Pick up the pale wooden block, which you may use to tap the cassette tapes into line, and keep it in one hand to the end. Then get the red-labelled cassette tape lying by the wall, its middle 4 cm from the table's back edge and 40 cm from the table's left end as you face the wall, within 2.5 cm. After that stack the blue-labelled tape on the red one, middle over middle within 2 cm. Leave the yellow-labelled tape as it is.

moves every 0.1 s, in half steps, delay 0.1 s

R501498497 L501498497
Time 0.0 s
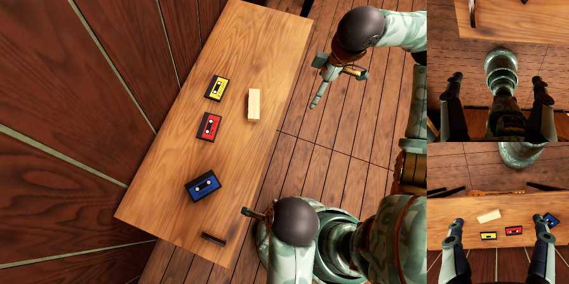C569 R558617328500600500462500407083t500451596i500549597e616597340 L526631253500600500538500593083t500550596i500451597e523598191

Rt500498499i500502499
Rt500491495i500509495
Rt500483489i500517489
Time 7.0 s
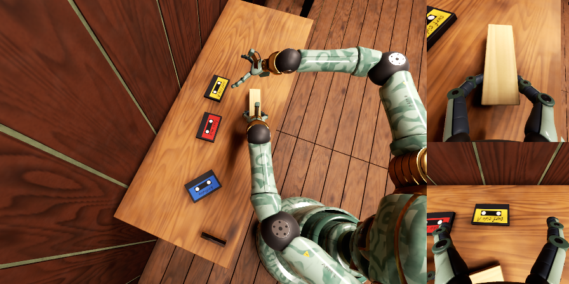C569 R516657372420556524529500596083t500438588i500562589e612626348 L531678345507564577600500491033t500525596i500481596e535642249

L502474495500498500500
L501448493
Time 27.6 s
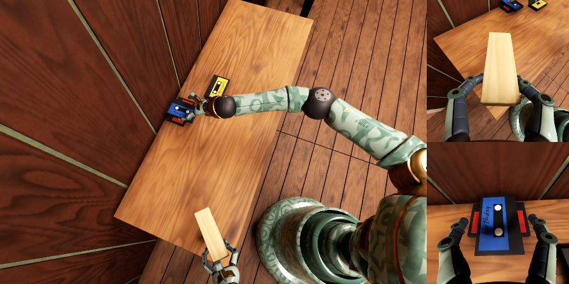C569 R475668345423556530537500593076t500456597i500543597e571635332 L498648240470564571592500539033t500525596i500481596e536626152

R567446474e562476544
R575452472e562480540
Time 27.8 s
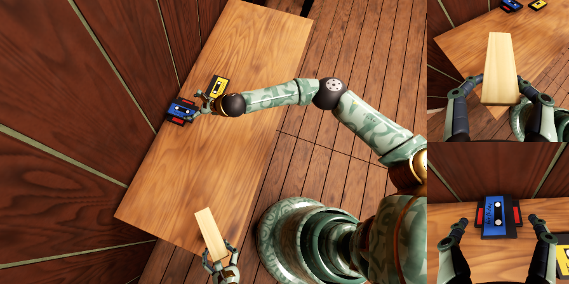C569 R482663343423556530537500593076t500456597i500543597e578632337 L498648240470564571592500539033t500525596i500481596e536626152

R573454471e558482533
R561462475e546486523
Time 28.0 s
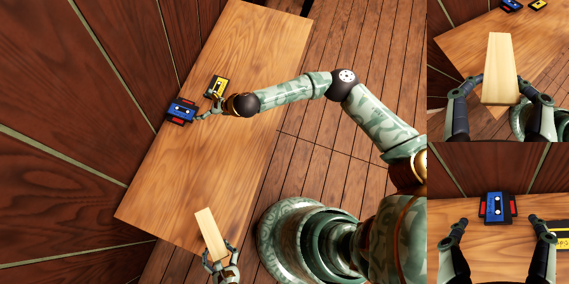C569 R490658340423556531537500593076t500456597i500543597e585630341 L498648241470564571592500539033t500525596i500481596e536626152

R544470481e533490515
R528480490e520492508
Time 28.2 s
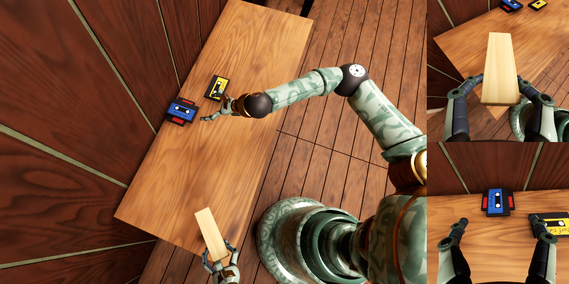C569 R494655338423556531537500593076t500456597i500543597e587629342 L498648241470564571592500539033t500525596i500481596e536626152

R513492495
hold
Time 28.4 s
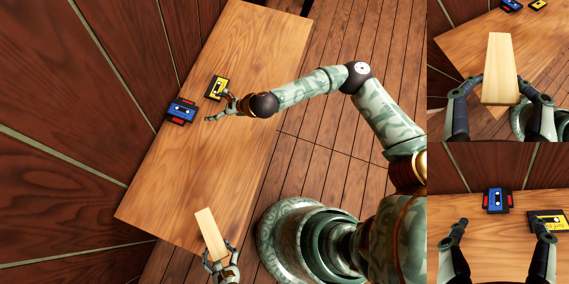C569 R496654337423556530537500593076t500456597i500543597e590628343 L498648241470564571592500539033t500525596i500481596e536626152

hold
R502498499
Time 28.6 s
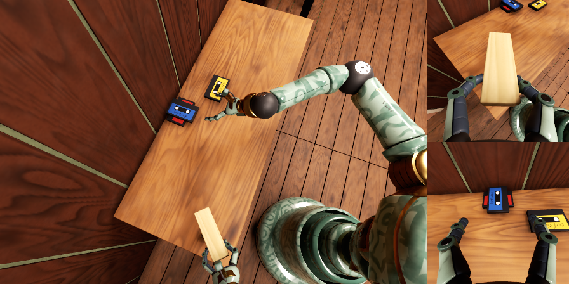C569 R496654337423556530537500593076t500456597i500543597e590628343 L498648241470564571592500539033t500525596i500481596e536626152

hold
hold
R500498500
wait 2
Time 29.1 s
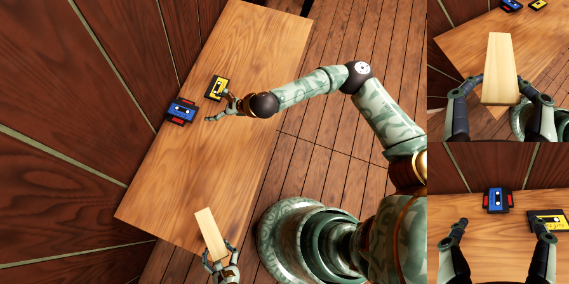C569 R496654337423556530537500593076t500456597i500543597e590628343 L498648241470564571592500539033t500525596i500481596e536626152

hold
hold
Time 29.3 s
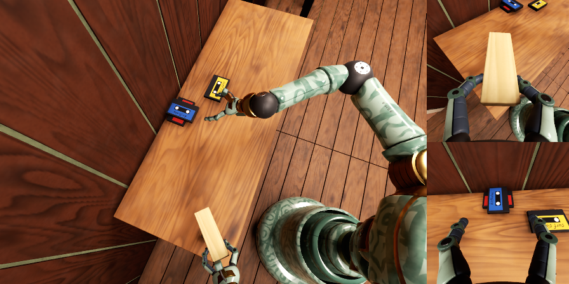C569 R496654337423556530537500593076t500456597i500543597e590628343 L498648241470564571592500539033t500525596i500481596e536626152

hold
hold
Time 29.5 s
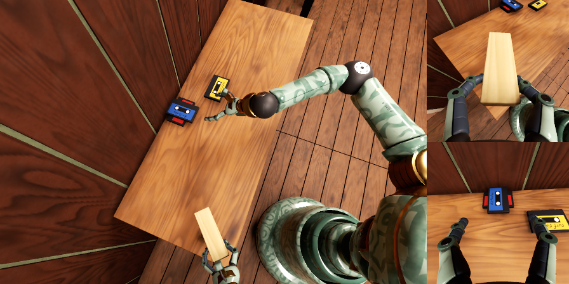C569 R496654337423556530537500593076t500456597i500543597e590628343 L498648241470564571592500539033t500525596i500481596e536626152

hold
hold
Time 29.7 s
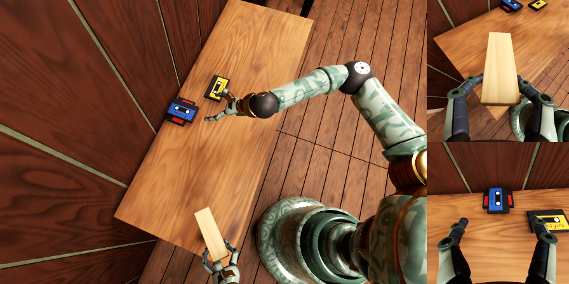C569 R496654337423556530537500593076t500456597i500543597e590628343 L498648241470564571592500539033t500525596i500481596e536626152

hold
hold
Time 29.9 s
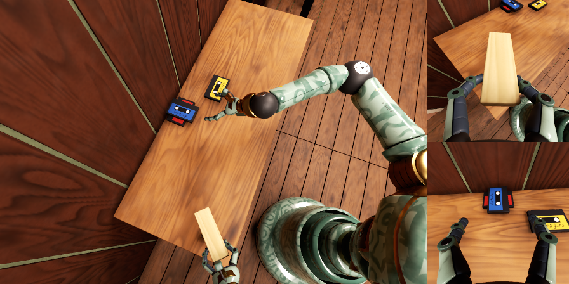C569 R496654337423556530537500593076t500456597i500543597e590628343 L498648241470564571592500539033t500525596i500481596e536626152

done
